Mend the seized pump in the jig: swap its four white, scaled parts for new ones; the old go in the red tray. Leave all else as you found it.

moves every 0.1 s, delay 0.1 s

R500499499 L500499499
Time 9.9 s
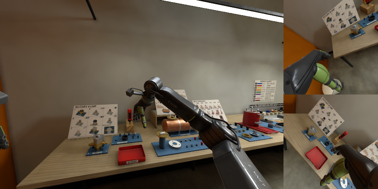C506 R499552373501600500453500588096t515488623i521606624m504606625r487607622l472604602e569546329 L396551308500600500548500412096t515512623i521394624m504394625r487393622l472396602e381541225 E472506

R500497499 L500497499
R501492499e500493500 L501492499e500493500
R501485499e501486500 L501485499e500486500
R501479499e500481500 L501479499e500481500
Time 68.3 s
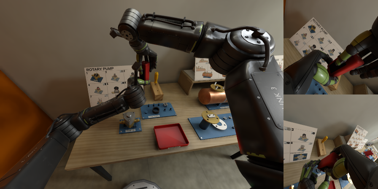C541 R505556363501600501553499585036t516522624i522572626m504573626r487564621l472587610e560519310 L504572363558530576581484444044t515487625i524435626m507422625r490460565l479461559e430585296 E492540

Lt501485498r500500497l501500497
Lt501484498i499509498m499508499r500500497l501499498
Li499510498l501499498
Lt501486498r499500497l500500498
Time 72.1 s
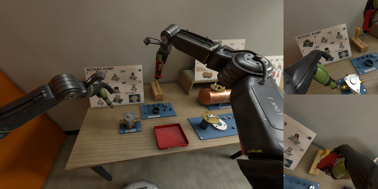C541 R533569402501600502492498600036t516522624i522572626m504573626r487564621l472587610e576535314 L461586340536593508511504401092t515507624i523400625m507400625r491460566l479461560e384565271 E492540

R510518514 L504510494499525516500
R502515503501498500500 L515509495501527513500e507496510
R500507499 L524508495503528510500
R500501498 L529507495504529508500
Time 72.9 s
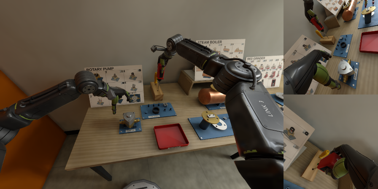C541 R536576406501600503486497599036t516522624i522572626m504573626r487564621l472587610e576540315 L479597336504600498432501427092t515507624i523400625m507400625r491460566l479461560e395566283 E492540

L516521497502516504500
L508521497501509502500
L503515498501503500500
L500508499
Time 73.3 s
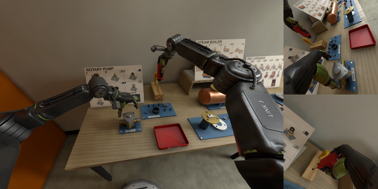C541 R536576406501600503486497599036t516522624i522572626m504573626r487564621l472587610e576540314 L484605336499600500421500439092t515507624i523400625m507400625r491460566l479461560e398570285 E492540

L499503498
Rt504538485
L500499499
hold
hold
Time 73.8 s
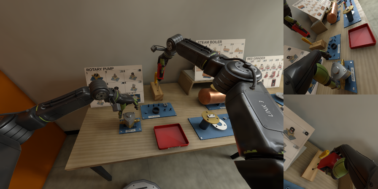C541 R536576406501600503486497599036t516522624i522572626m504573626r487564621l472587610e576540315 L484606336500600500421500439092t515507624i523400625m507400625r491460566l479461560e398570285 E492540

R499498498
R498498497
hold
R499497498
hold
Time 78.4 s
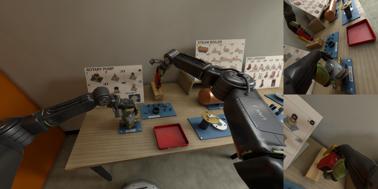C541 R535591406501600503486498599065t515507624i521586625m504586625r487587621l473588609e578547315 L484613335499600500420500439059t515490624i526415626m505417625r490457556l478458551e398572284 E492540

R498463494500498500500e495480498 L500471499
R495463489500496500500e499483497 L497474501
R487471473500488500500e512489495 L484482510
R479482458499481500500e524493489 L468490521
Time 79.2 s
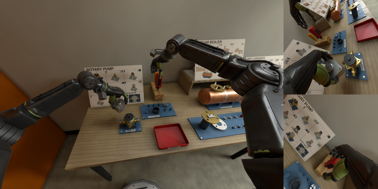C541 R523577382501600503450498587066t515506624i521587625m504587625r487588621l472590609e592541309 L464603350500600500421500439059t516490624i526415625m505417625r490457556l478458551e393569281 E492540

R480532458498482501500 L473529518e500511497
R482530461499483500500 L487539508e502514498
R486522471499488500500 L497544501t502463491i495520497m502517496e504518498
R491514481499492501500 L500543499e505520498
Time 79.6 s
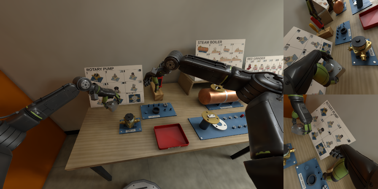C541 R514590364500600502429499571066t515506624i521587625m504587625r487588621l472590609e596548307 L453619357500600499421499439059t516490624i525415625m505417625r490457556l478458551e394576279 E492540

R496507490 L501534499e505516499
L500523499
L501512499
L500508499t501471495i497516499m502513498
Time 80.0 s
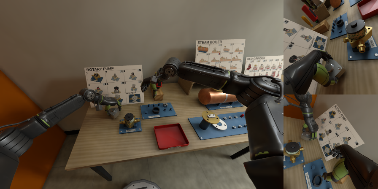C541 R512593361499600501426499567066t515506624i521587625m504587625r487588621l472590609e597549307 L453633357500600500421500439059t516490624i525415625m505417625r490457556l478458551e395581278 E492540

Lt500490500i498505500m501505500
Lt500501500i500499500m500499500
L500499499t500503500i500497500m500497500
Lt500504500i500495500m500495500
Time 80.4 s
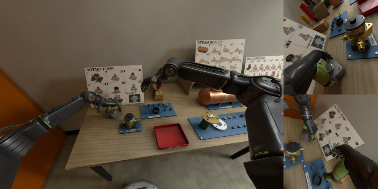C541 R512593361499600501426499567066t515506624i521587625m504587625r487588621l472590609e597549307 L453635357499600500421500439063t516492625i525413625m505415625r490457556l478458551e395581279 E492540

Lt500514499i499487500m501486500r500501504l501502503
Lt499511500m501488500l501503505
Lt499506500i499497500m501495500r500502507l500501503
L500498499t500503500i499500500m501497500l500501505
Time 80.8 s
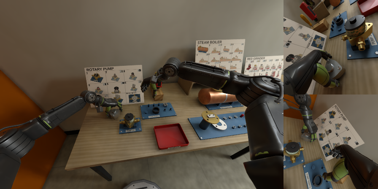C541 R512593361499600501426499567066t515506624i521587625m504587625r487588621l472590609e597549307 L453635357499600500421500439088t515504624i525400625m505402625r490459560l478460554e395581279 E492540

L500493499r500500503
L500485499t500501500r500500502l501501504
L500473498r500500502
L499463497t500493500i500506500m500505500r500500502
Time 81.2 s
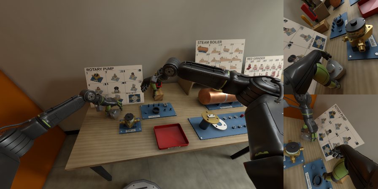C541 R512593361499600501426499567066t515506624i521587625m504587625r487588621l472590609e597549307 L453630357499600500421500439090t515506624i524401625m506401626r490460564l478461559e394579279 E492540

L496457494500499500500t500488500i500512500m500511500
L493455489500497500500t500489500m500511500r500500501e487478494
L488457484500496500500t500492500i500503500m500504499r500501500l500500499
L485461480500495500500t500498500i500502500m500503500l500499500
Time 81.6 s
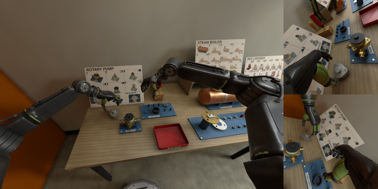C541 R512593361499600501426499567066t515506624i521587625m504587625r487588621l472590609e597549307 L451612354499600501423500436068t515494624i524412625m506411626r490460566l479461560e389570276 E492540

L488471484499496500500t500490500i500506500m500505500r500500499l500500499
L493482490499497500500t499500500i500499500m500501500r500500501l501500500
L497491495t500502500i500499500m501500500r500500501
Lt500505500m500499500
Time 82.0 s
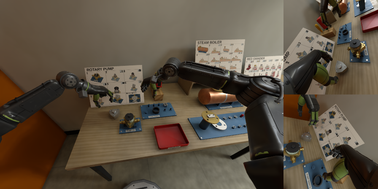C541 R512593361499600501426499567066t515506624i521587625m504587625r487588621l472590609e597549308 L446601348500600500427500432061t515489625i524413626m506414625r490460566l479461559e385567272 E492540

hold
hold
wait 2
R501499500
R502499500
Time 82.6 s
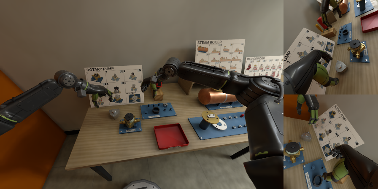C541 R512593361499600501426499567066t515506624i521587625m504587625r487588621l472590609e597549307 L446601348500600500427500432065t515493625i524413626m506413625r490460566l479461559e385566272 E492540

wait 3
Ri500501500
Rt500496501i501506501m500503501r500493499l500499500
Rt500489501i502512501m501510501r500476491l503481501
Rt500485499i502512500m502515500r502458469l506456488
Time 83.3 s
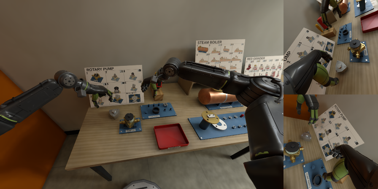C541 R513593362499600501426499567073t515503625i521592626m504589626r487583621l473588610e597549307 L446601348500600500427500432065t515493625i524413626m506413625r490460566l479461559e385567272 E492540

Rt500487498i502511498m502515499r503462455l507453464
Rr502480458l503474454
Rr501495477l501495466
Rl499502485
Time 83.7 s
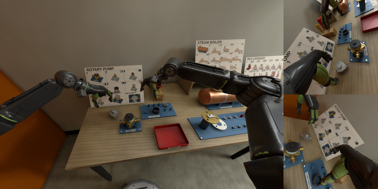C541 R513593362499600501426499567096t515488623i524605625m506606625r490540571l479538569e597549307 L446601348500600500427500432065t515493625i524413626m506413625r490460566l479461559e385567272 E492540

Rr500500498l501500495
R498499497500499500500t500511501i500488501m500488500r500500498
R494501493500498500500
R487503487500497500500t500514501i500488500m500488500
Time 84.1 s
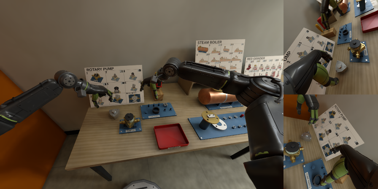C541 R512593361499600501426499567089t515494624i524597626m506599625r490540566l479539560e596549308 L446601348500600500427500432065t515493625i524413626m506413625r490460566l479461559e385567272 E492540

R479506480500495500500t500512500i500490500m500488500
R474508475500493500500t500503500i500499500m500498500e487499507
R471509473500492500500t500508500i500497500m500496500r500501498l500501498
R471508473500492500500t500501500i500501500m500499500r500501500l500501500
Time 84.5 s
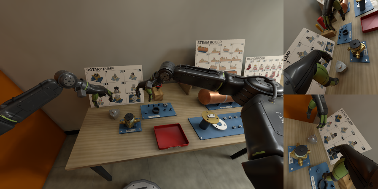C541 R502596352499600501420499560069t515505624i524589626m506589625r490540566l479539560e592549310 L446601348500600500427500432065t515493625i524413626m506413625r490460566l479461559e385566272 E492540

R471508472500492500500t500506500i500497500m500496500r500500499l500500499
R471509472500493500500t500501500i500496500m500497500r500500501l500500501
R472511473500493500500t500503500i500499500
R477514478500494500500t500499500i500498500
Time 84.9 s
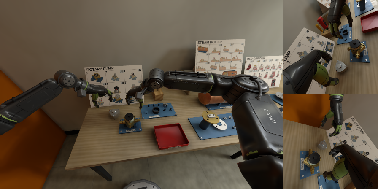C541 R489601340500600501414499550061t515510625i524585626m506585625r490540566l479539559e584551314 L446601348500600500427500432065t515493625i524413626m506413625r490460566l479461559e385566272 E492540

R485517486500496500500
R493520492500498501500t500499500
R498522496500499501500e497510502
R501520499
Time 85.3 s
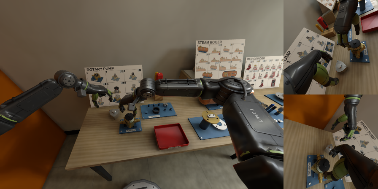C541 R483609335499600500411499545060t515509625i524584626m506585625r490540566l479539560e580556315 L446601348500600500427500432065t515493625i524413626m506413625r490460566l479461559e385566272 E492540

R501513500
R501508499
R501502499
hold
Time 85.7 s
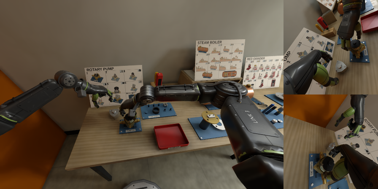C541 R483615335499600500411499545060t515509625i524584626m506585625r490540566l479539560e580558315 L446601348500600500427500432065t515493625i524413626m506413625r490460566l479461559e385567272 E492540

Rt500504500i500496500m501495500
hold
Rt500504500i500495500m500495500
Rt500504500i500495500m500495500
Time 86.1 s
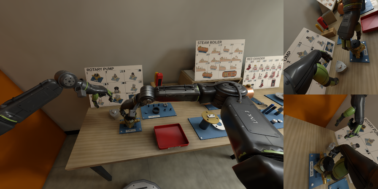C541 R483615335499600500411499545051t515513625i524579626m506579625r490540566l479539560e580558315 L446601348500600500427500432065t515493625i524413626m506413625r490460566l479461559e385567272 E492540

Rt500504500i500495500m500495500
Rt500504500i500494500m500495500
Rt500501500i500499500m500499500
Rt500506499i500498499m500498499r500500499l500500499
Rt500512498i499496499m500496498r500500497l500500497
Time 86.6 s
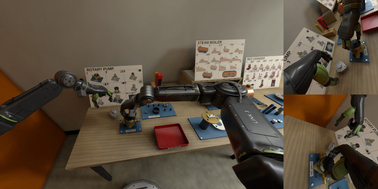C541 R483615335499600500411499545048t515514625i524576626m506577626r490540566l479539559e580558315 L446601348500600500427500432065t515493625i524413626m506413625r490460566l479461559e385567272 E492540

Rt501514498i499494499m500494498l501500497
Rr500500497
Rt501513498i499492499m500492499r500500497l501501498
Rl500500498
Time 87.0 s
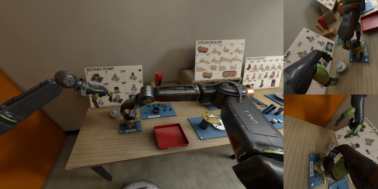C541 R483615335499600500411499545046t515516624i524576625m506576625r490540562l479540556e580558315 L446601348500600500427500432065t515493625i524413626m506413625r490460566l479461559e385567272 E492540

Rr500500497l500500498
Rm500493498r500500497l500500498
R501498499
R501491499i500493499r500501498l500501498
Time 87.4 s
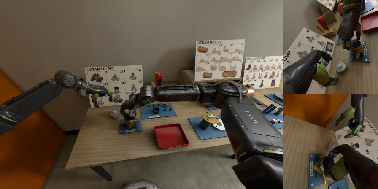C541 R483615335499600500411499545046t515515624i523575625m506576625r490540559l479540553e580558315 L446601348500600500427500432065t515493625i524413626m506413625r490460566l479461559e385567272 E492540

R501484499
R501481499
R503482502r500501499l500501499
R513486515
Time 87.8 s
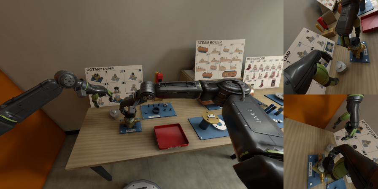C541 R484608335499600500411499545046t515515624i524575625m507576625r490541557l478541552e581554315 L446601348500600500427500432065t515493625i524413626m506413625r490460566l479461559e385567272 E492540

R525491530 L502499499
R534497539r499501499l500500499 L509499497t500492500i500504500m500504500r500499499
R538502544e516504493 L519499493t500498500i500503500m500502500r500499500e502501502
R540505547e511505496 L533500488500501500500t500488499i500506500m500506499r500500499l500500499e507500509
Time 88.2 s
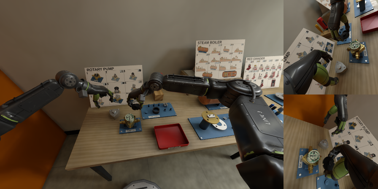C541 R497607352499600500411499545046t516515624i524575625m507576625r490542556l478542551e588555312 L450601347500600500427500432058t515489625i524416626m506416625r490460566l479461559e386567273 E492540

R539506547 L544501484500502500500t500502500i500500499m501500500r500500501l500500501
R537509544 L550501482i500499500m500499500l500500501
R533513539 L552500482501501500500
R522524525 L548505483501502500500
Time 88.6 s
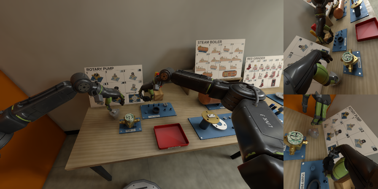C541 R513611372499600500411499546046t516515624i524575625m507576625r490542556l478542551e590560311 L471601340500600500425500434059t515490625i524416625m506416625r490460567l479461560e392567280 E492540

R510532511 L540511485r500500499
R503534503 L525517489
R500530500e495511501 L511520494
R499519498e496506501 L503517497
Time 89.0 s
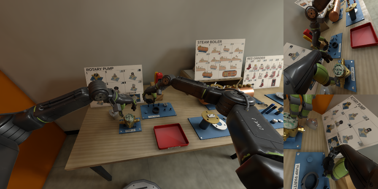C541 R516626375500600500411500546046t516515624i524575625m507576625r490542556l478542551e588566311 L483609335500600501424500435060t515490625i524416626m506416625r490460566l479461560e397571284 E492540

R499507498 L500511499
hold
L500501499
hold
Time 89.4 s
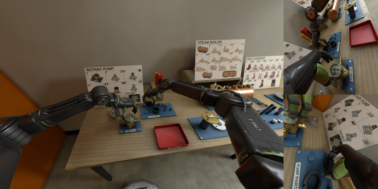C541 R516628375500600501411499546046t516515624i524575625m507576625r490542556l478542551e588568311 L484612335500600501424500435060t515490625i524416626m506416625r490460566l479461560e398573284 E492540

hold
R499499499
R499499499501500499500
R499500499 L500505499
R499500499 L500512499
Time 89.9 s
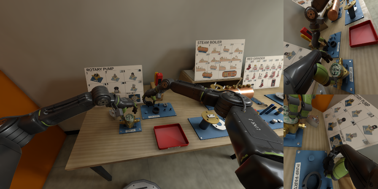C541 R516628375500600501411500546046t516515624i524575625m507576625r490542556l478542551e588568311 L484613335500600501424500435060t515490625i524416626m506416625r490460566l479461560e398574284 E492540

R499503499501500500500 L500515499
R500505499 L500513499500500500500
R500504498 L500507498
L500502499
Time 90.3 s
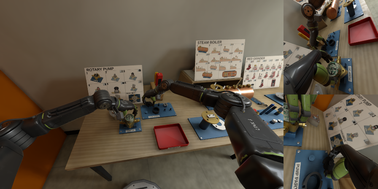C541 R515630375500600502411499546046t516515624i524575625m507576625r490542556l478542551e588569311 L484619335500600500424500435060t515490625i524416626m506416625r490460566l479461560e398577283 E492540

L500499499
R500499499t501510499i499495499m500495499r500501500 Lt500496500i500505500m500505500
Rt500504500i500498500m500498500r500501500
Rt500499500i500501500m500501500r500499500 Li500505500m500505500
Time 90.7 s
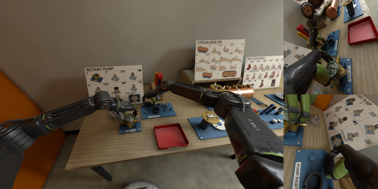C541 R515630375500600502411499546046t516515624i524575625m507576625r490543556l478542551e588569311 L484619335500600500424500435055t515489625i524418626m506418625r490460566l479461560e398577283 E492540

Rt500497500i500503500m500503500r500499500 Lt500496500i500505500m500505500
Rt500495500i500505500m500505500 Lt500496500i500505500m500505500
Lt500501500i500505500m500505500
Rt500499500i500504500m500504500r500499502l500499502 Lt500499500i500501500m500501500
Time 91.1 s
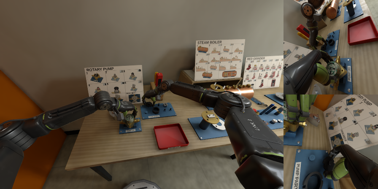C541 R515631375500600502411499546054t516511624i524579625m507580625r490542556l478542551e588569311 L484619335500600500424500435048t515486625i524424626m506424625r490460566l479461560e398577283 E492540

Rr500499504l500499503 Lt500493499i500502499m500501499r500500499l500500499
Rl501498506 Lt501487498i499504499m500503499r500500497l501500497
Rr500499506l501500504 Lt501486498i499506499m500505499
Ri499500500l501500502 Lm500506499r500500497l501500497
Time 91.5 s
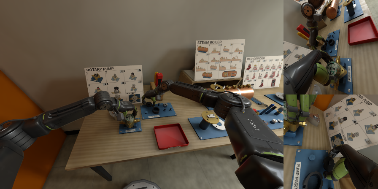C541 R515631375500600502411499546057t516511624i524582625m507583625r490541560l478540555e588569311 L484619335500600500424500435046t515485624i524424625m506424625r490460564l479461558e398577283 E492540

Rr500500504l500500502 Lt501487498i499508499m500507498r500500497l501500497
Rr500500502
Rr500500502l500500502 Lr500500497l500500498
hold
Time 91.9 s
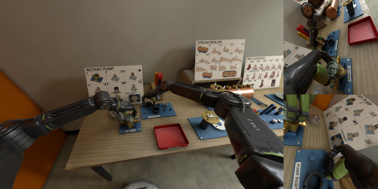C541 R515631375500600502411499546057t516511624i523582625m507583625r490540565l478540558e588569311 L484619335500600500424500435045t515485624i524425625m506425625r490460560l479461554e398577283 E492540

R500498499l501500501 L500498499m500506499r500499497l500500498
R500494499 L500491499
R500489499t499505500i500495500m500495500l501499501 L500483499
R501480498500502500500l500499501 L500480499t500486498r499499499l500499499
